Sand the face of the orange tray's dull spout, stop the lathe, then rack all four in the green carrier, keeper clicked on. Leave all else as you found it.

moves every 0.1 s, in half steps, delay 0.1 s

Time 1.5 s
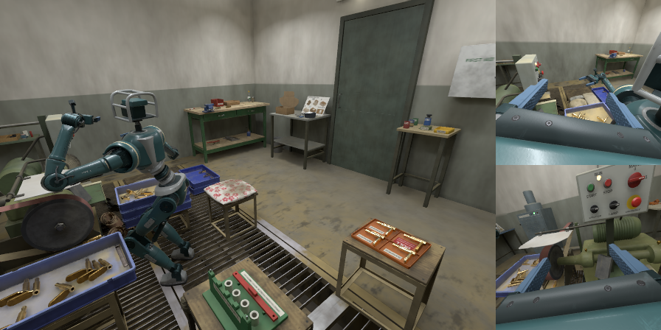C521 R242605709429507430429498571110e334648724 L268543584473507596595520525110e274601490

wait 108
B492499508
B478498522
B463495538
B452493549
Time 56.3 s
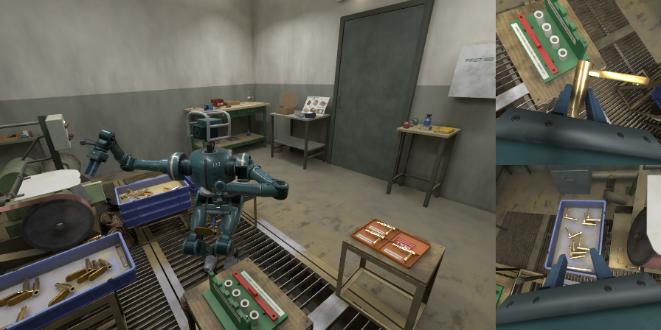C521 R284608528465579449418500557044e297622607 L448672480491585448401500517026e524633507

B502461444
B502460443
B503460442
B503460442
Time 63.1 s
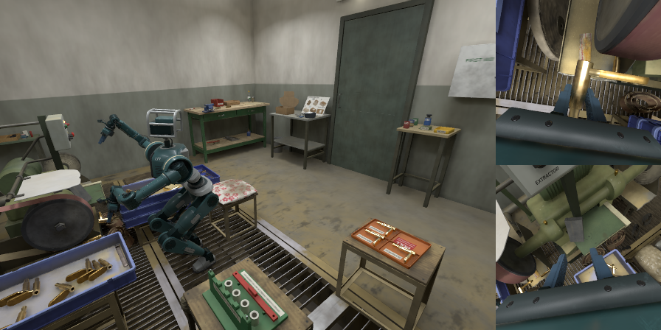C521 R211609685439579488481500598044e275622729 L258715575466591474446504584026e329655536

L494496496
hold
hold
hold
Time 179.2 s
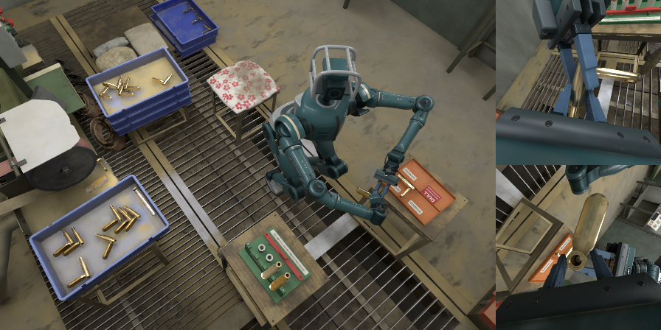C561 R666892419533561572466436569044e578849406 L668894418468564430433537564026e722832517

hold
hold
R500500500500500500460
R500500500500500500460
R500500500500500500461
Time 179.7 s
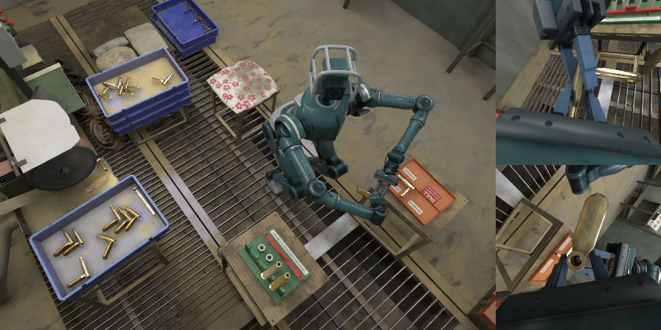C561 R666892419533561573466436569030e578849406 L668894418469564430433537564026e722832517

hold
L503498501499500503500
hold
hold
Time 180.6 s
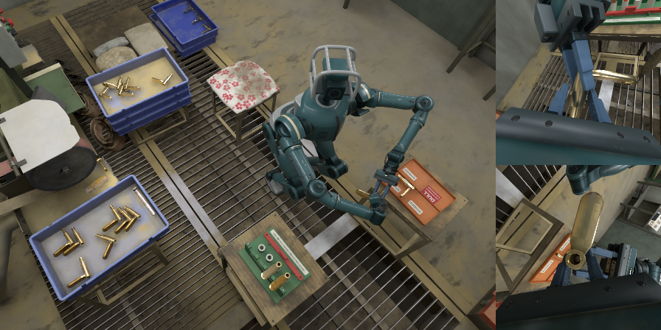C561 R666893419533561572466436569027e578849406 L668894418468563429433538564036e722833517

R500494500
hold
R495504491 L503494510
R486518475 L510480524
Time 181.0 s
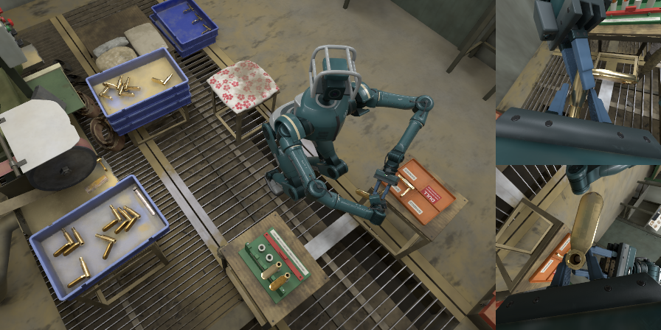C561 R666893418533561572466436569027e578849406 L668894418468563429433538564036e722832518

R464524461494496502500 L522466541501498502500
R435516456485488505500 L535462556503494503500
R411504453477482507500 L544474557506484504500e507488580
R401498454473480509500 L549502547506474506500e504506566
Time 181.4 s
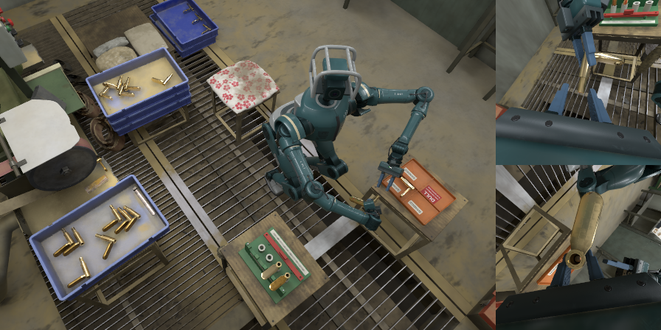C561 R653897409526569568462443573027e572847403 L675887429471564429428535560036e724829533

R399496455471478509500 L553522535507468508500
R397496455472478511500 L554530531509466510500
R395494454471478509500 L554528531509466510500
R397492453471476509500 L554528531509466510500
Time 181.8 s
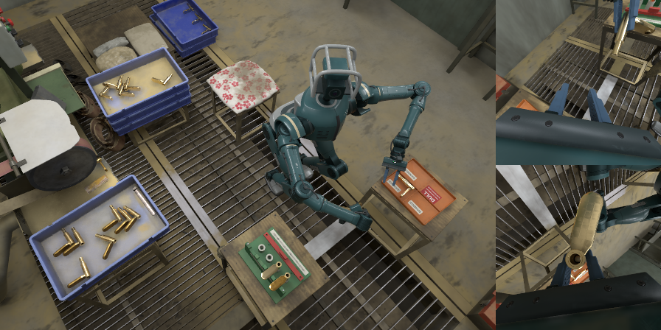C561 R631897399511583554454456577027e557839400 L687892436485567427414527543036e724834543

R397492453471476509500 L552528532509466510500
R399492453472478511500 L552530532507468510500
R399494453471478509500 L552530532507468510500
R399492453471478509500 L554530531509466510500
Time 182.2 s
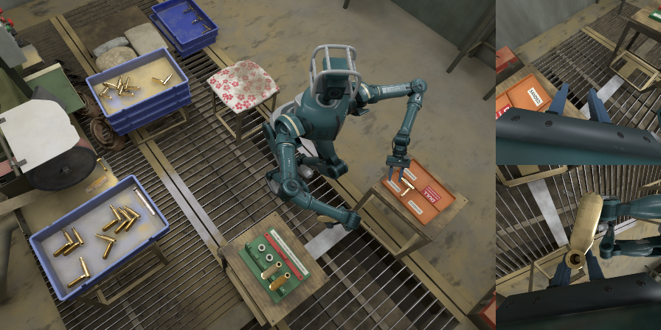C561 R610896389498593536443470576027e542833400 L698898443497571429404518522036e723837550

R398492451471478509500 L552528532509466510500
R400490450472478511500 L553528533509466510500
R401490452472478511500 L553528533509466508500
R401490452471478509500 L553530533509466510500
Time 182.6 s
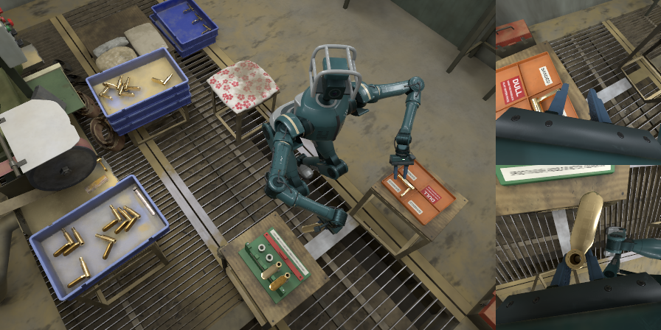C561 R588894379487598514432481571027e527830403 L709905450510576435401511497036e722839555

R400488450471478509500e429490527 L550530532509466510500
R402486450471478509500e430492531 L551528534507466510500e499502509
R402486452471478509500e428500536 L553528533507466508500e497496509
R401486452471480509500e427504540 L553528533509466508500
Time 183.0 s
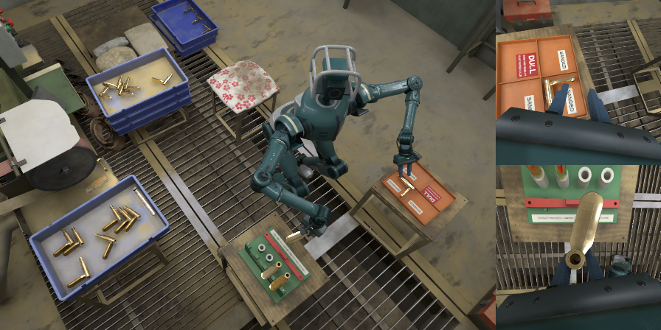C561 R566892368481598490421491561027e511829410 L721911457520580444404504473036e721840558

R401488452471480509500 L551530534509466510500
R402488452470478510500 L549530535509468510500
R404494451471478509500 L548542531507470510500
R406504450473482509500 L545566521507474508500
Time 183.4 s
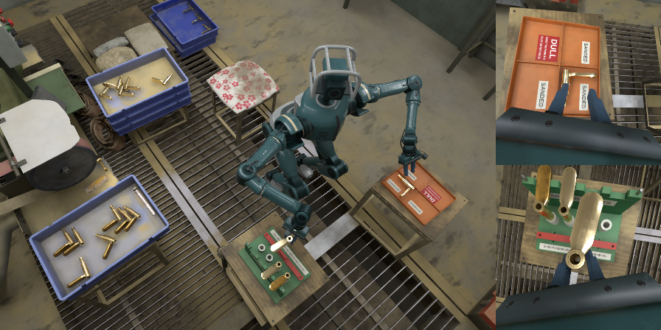C561 R545891357479592466413498549027e496833420 L731918464526585455413501451036e721840558

R418520453481488506500 L534578508506482504500
R437540461489492504500 L520576496503490501500
R457544470 L510564493
R472538479 L506550494
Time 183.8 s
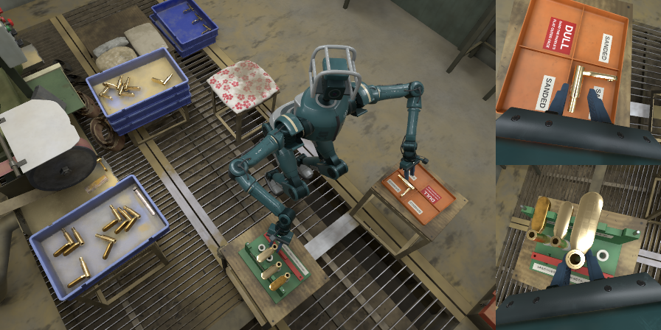C561 R531899349479588457410500543027e490837426 L736934464528587459418500443036e723844550

R485522486 L503532495
hold
R500500500 L500502500
hold
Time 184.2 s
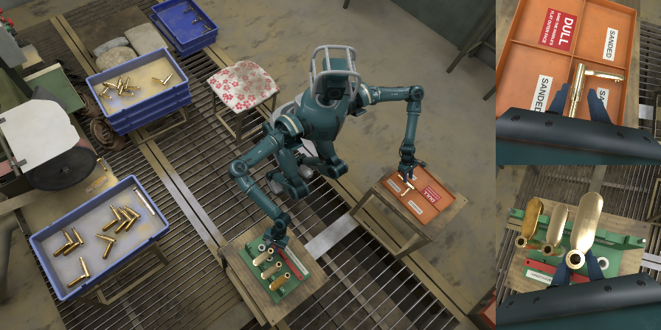C561 R529902347479588457410500543027e490838425 L737938464528587459418500443036e723846547

hold
R500496500
hold
R500496500499500503500
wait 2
R502498499 L502502499
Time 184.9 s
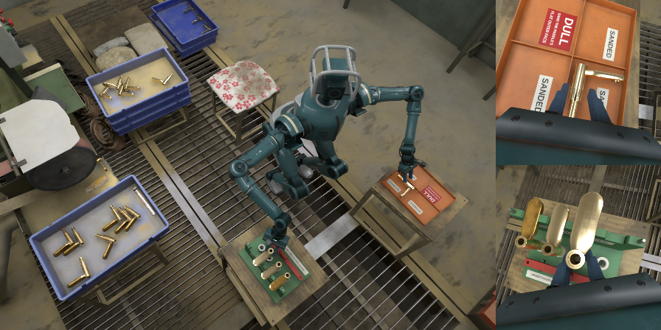C561 R529902347479587457410499543027e490838425 L737938464528587459418500443036e723846547

R501502497496502501500 L503504495
R503506497494502502500 L502508493
R504508499 L500508494502500499500
R502508499497502503500 L500508494
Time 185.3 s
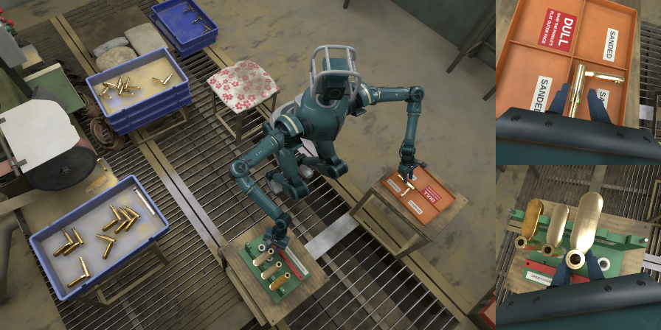C561 R529903347478586455410500544027e491838425 L737939463528587459418500443036e724846545

R499508498 L501508496
R500508500 L501510497e502496487
R500506500 L501510497501502502500e501500485
R500510500 L501510497e501502489
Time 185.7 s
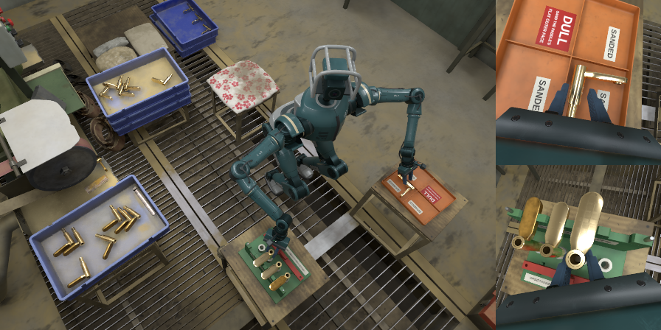C561 R530906346477586454410499544027e492838424 L737941462528587460418501443036e724846543

R500508500 L501512502
R501508502 L500510500
R501508502 L500510500
R500508500 L497508499
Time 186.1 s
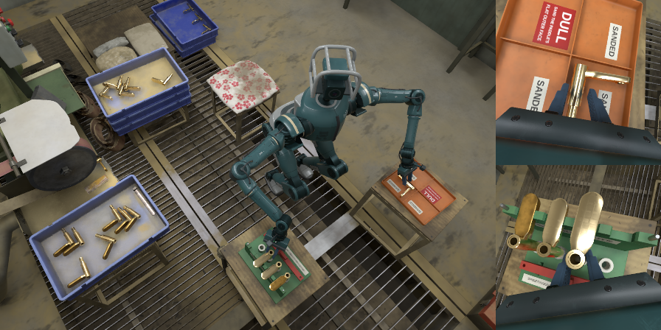C561 R530908346477586454410499544027e492838423 L737943461528587460417500444036e724847542

R500506500 L494506496
R500506500 L492504494
R500506500
R500506500 L495502497
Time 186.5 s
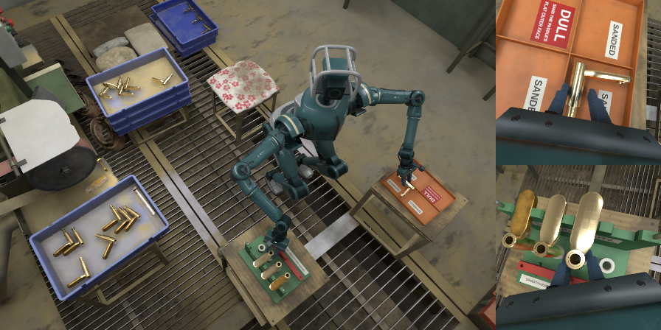C561 R530910346477586454410499544027e493838423 L736945461528587460417501444037e724848541

R501508502 L500502500
R500508500498500501500 L503502501500500500500
R500508500 L503504501
R500508500 L502506499
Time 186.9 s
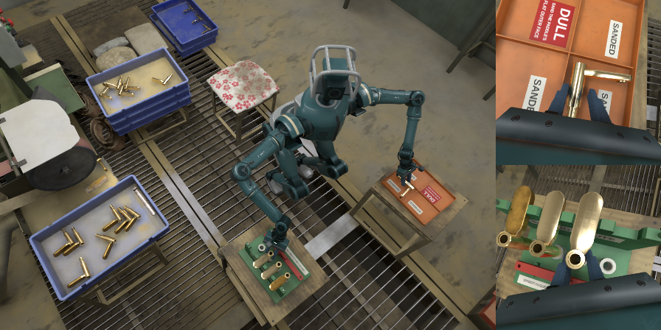C561 R530913346477586454410500544027e493839422 L737945461528587460417501444036e724848541

R498510501 L500508500
R498508501 L500508500
R500502500 L500508500
R500498500 L500508500
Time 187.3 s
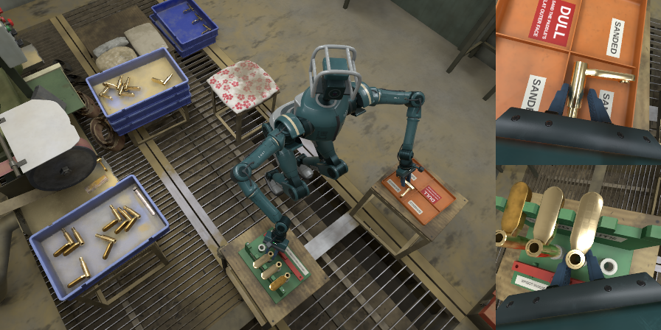C561 R530914346477586454410499544027e493839422 L737947461528587460417501444036e724849540

hold
hold
L500500500
hold
R500500500500500500517 L500500500500500500463
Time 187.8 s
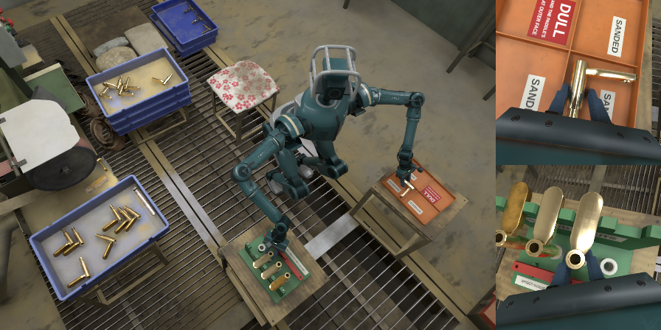C561 R530914346477586454410499544027e493839422 L737948461528587460417501444036e724849540

hold
hold
hold
R501498502 L497498499
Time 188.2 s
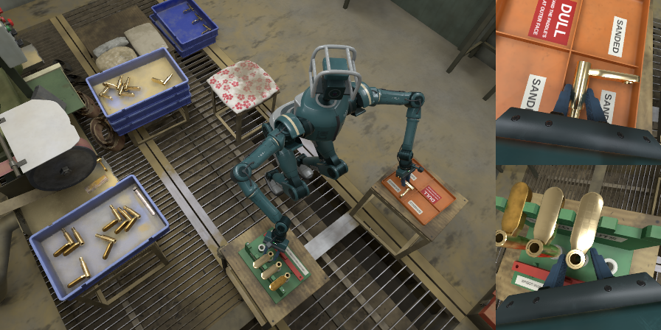C561 R530914346477586454410499544044e493839422 L737948461528587460418501443026e724849540

R501486504 L497486499
R502470508 L497472499
R506454513 L501456497
R514444518502502499500 L499444498
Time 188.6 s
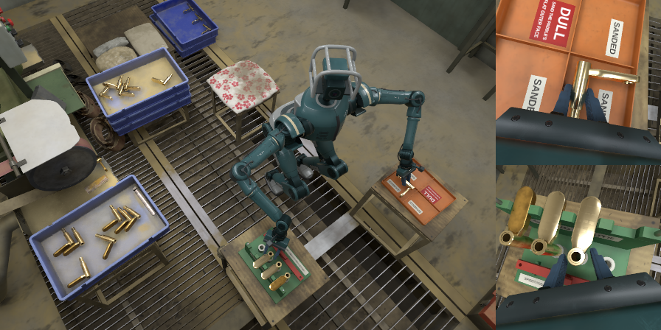C561 R530908348477586454410499544044e492839424 L736943461528588461417501444026e724847542

R536438526510506497500e507482496 L492428494496506499500
R560440535517512493500e526474477 L481422487495512497500
R582458541522518491500e542470461 L467434475494520494500
R593476541526522490500e561474449 L454454467491528492500
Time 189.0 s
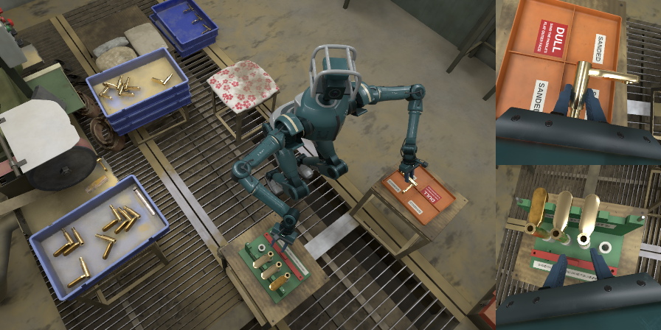C561 R542896355477591465414498551044e496834420 L733929458526586456413502451026e723843547

R600484542530522488500e569470448 L449462464491532490500
R600486542530522488500e571476452 L447468465491532490500e504492494
R600484542530522488500e573480458 L446468463491532490500e501492489
R601484541530522488500 L447470465491530492500e503492489
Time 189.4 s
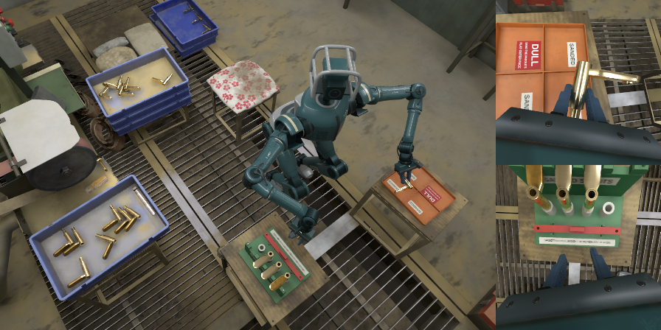C561 R563893364481598489424492564044e511829410 L721922451520581446404506473026e724841546

R601484541530522488500 L447470465491530492500
R601484541530522488500 L447468465489532493500
R601482541529522486500 L445468465489532493500
R601482541527522487500 L445468467489532491500
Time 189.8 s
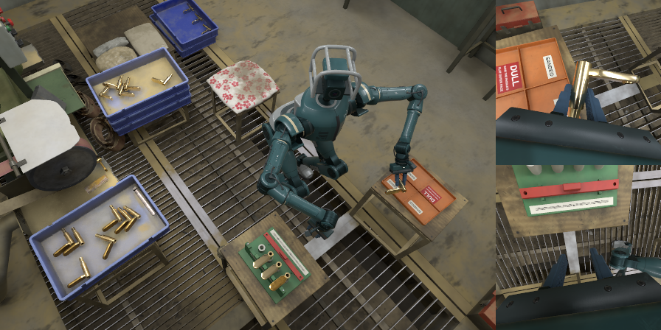C561 R585889373489599513434483574044e526827404 L710916443511577437401510495026e724840543

R601482539528522489500 L445468465489532491500
R601480541530522488500 L447468467491530492500
R601480541529522486500 L445468465491532492500
R601480539527522487500 L445468465491532492500e500480468
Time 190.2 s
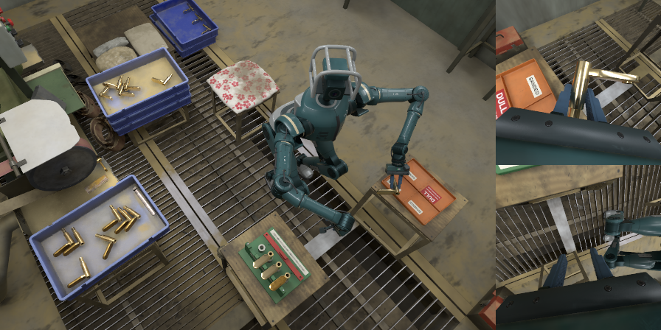C561 R607885381501594534445472579044e541829400 L698909436500572431403517518026e724839538

R603480538528522489500 L445470467491530492500e500486468
R603478538529522486500 L446470469491530492500e500492473
R603478538529524486500 L446470469491532492500
R603478538529524486500 L445466467489532491500
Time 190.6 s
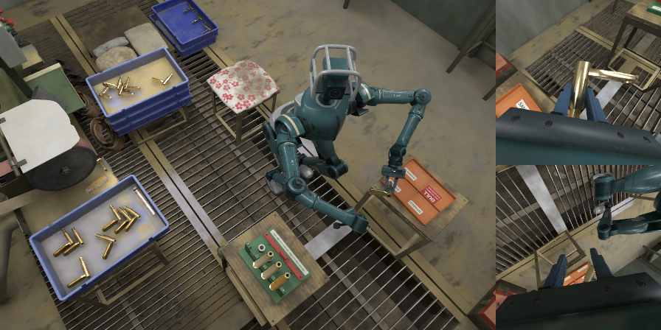C561 R629881390517584552456459580044e555832400 L686903429488568428411525539026e724836531

R603478538528522489500 L445468467489532493500
R602480536528522489500 L444470470491530492500
R596492543524520488500 L448470470491530492500e490464455
R581510550518514492500 L452474474491528492500e485460452
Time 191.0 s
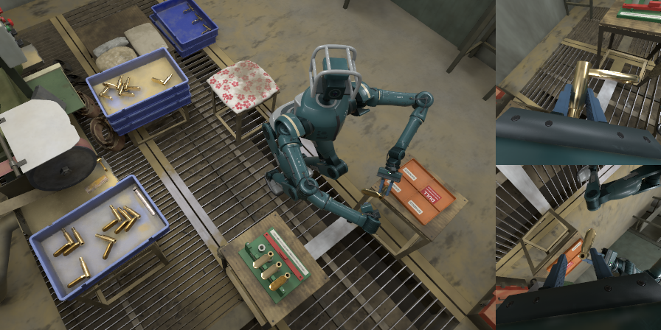C561 R651877398532570564465447577044e569837402 L675897422475565428424533556026e723831521

R555524547511508494500 L461476477492522496500e485466461
R531530538 L470482485495516497500e490476474
R513522521 L485488492497510499500e493486485
Le496494493
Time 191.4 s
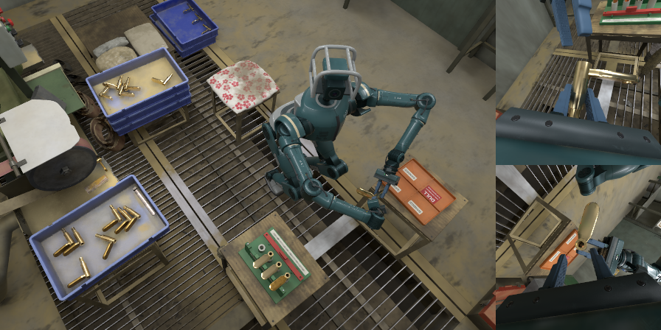C561 R659882406536566566466443575044e572841403 L668894418468563429433538564026e720825515

hold
hold
hold
R507506517496500506500
R517516534492498509500
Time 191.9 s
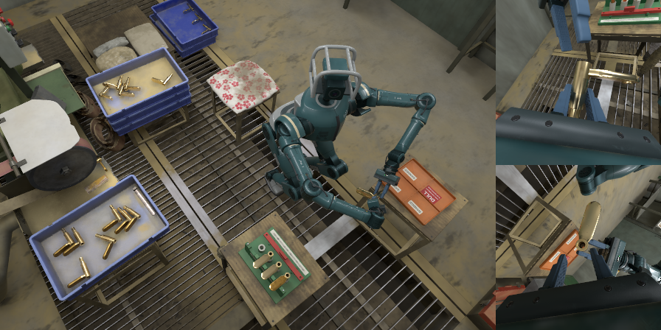C561 R660883406536567565467444576044e572841403 L668894418468563429433538564026e720825515

R524522543492498509500
R521526539494500506500
R517528534497500503500
R513528527
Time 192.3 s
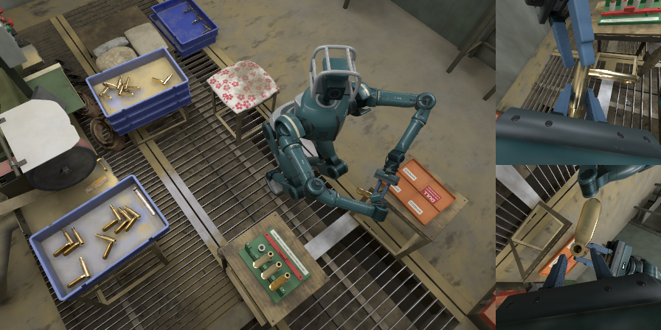C561 R664887415531572562469446578044e576841404 L668894418468563429433538564026e720825515

R511526522
R510520518
R506512511
hold
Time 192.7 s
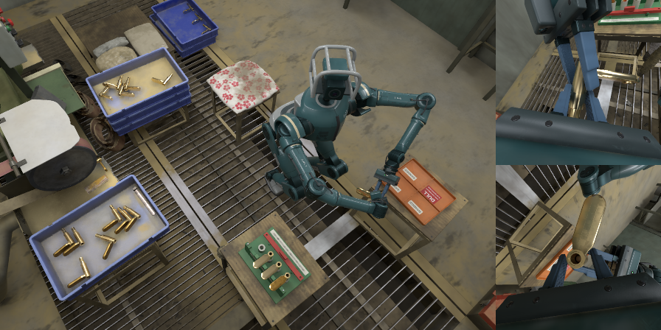C561 R666893419531572562469446578044e577843405 L668894418468563429433538564026e720825515

hold
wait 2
R500500500500500500460
R500500500500500500460
R500500500500500500460
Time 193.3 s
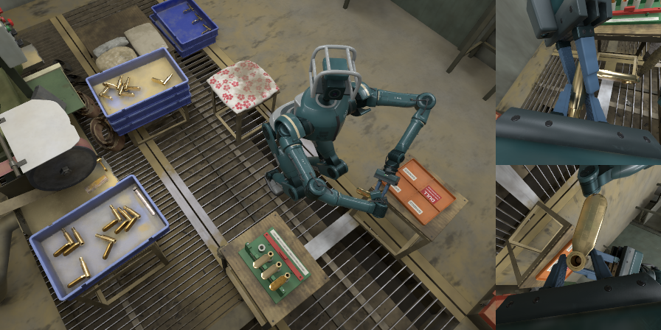C561 R667893420531572562469446578034e577843405 L668894418468563430433538564026e720825515

R499500498498500501466 L498496501
hold
hold
hold
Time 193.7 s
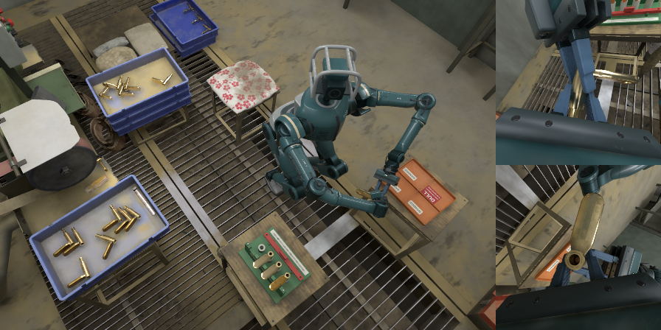C561 R667892420531572563469445578028e577843405 L668894418467563429434538564026e720825515

hold
L500498500502498499517
hold
hold
hold
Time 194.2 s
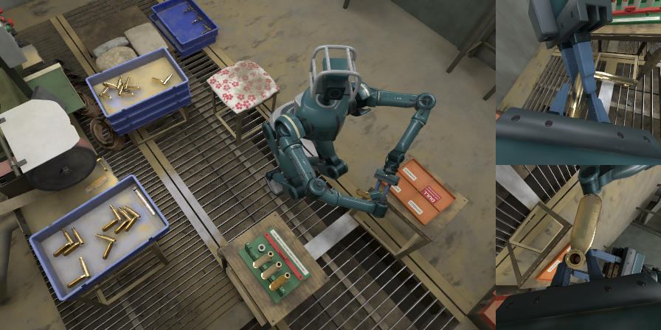C561 R666893419531572562469446578027e577843405 L668894418468563429433538564043e720825515

hold
hold
hold
hold
R495504491 L502496508
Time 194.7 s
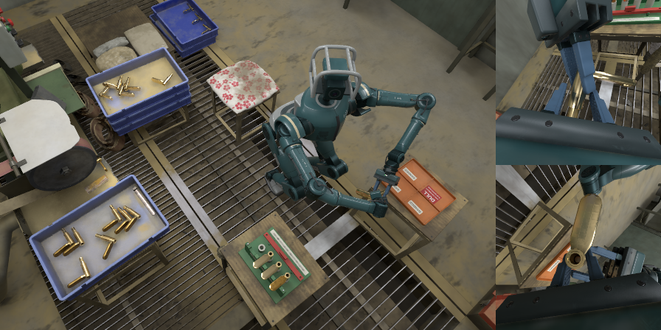C561 R667893419531573562469446579027e577843405 L668894418468563429433538564043e720825515

R486518475 L506484519
R461524462496496501500 L514472531e508488544
R430516459487488506500 L519462540501498502500e509490560
R406504461480482509500e441466479 L520460544501492504500e509500567
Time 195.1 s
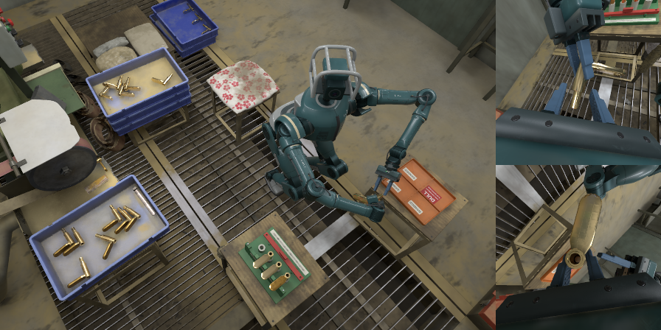C561 R658897413527576560467449579027e572844403 L671889424468563429433537564043e722822524

R393498463476478510500 L519464540504484505500e510514564
R389494462476478510500 L519470532506478506500e508522552
R389494462474478510500 L517478522509474508500e504512532
R389494462474478510500 L515484514509474508500e502506518
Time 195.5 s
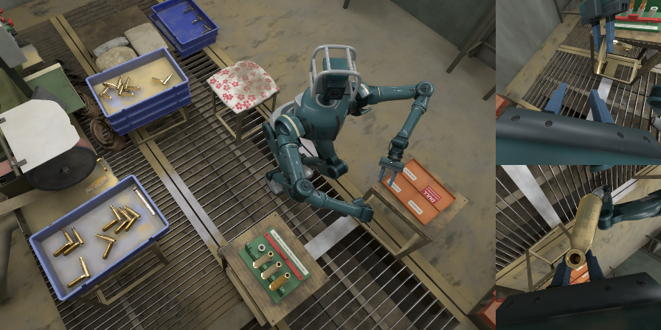C561 R635897405513587547457462582027e557835400 L675882431476565428422532554043e723825535

R389492462474476510500 L512484511507474508500e499500511
R389494462474478510500 L511488513507472508500e498496507
R389492462476478510500 L511486513507472508500e501496508
R388492460476478510500 L513484515507474508500
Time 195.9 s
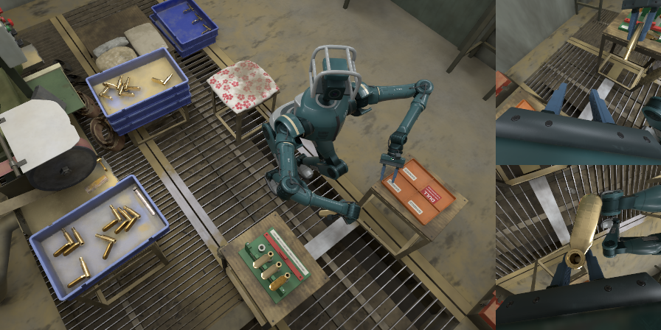C561 R612896397501595531445474580027e540829400 L678879434487568428411524539043e723825537

R390492460475478512500 L513486515509474508500
R390492460475478512500 L511486515509474508500
R390490460474478510500 L511486513509472508500
R390490460474478510500 L513486513507472508500
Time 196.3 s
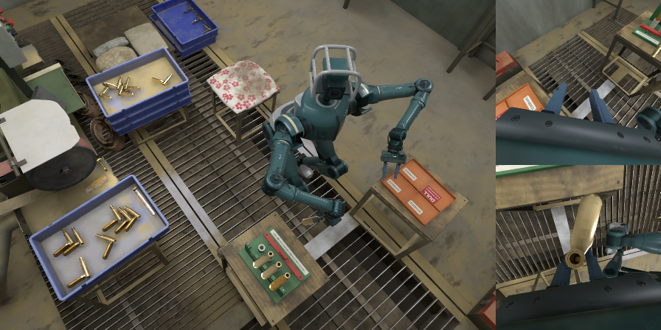C561 R588895388490599512434485574027e523826405 L680876437497572430404517521043e723824538

R390490460472478511500 L511486515507474508500
R392488459472478511500 L514486517507474508500
R392486459474478510500 L511486515509474508500
R392486459475478512500 L511486515509474508500e494480494
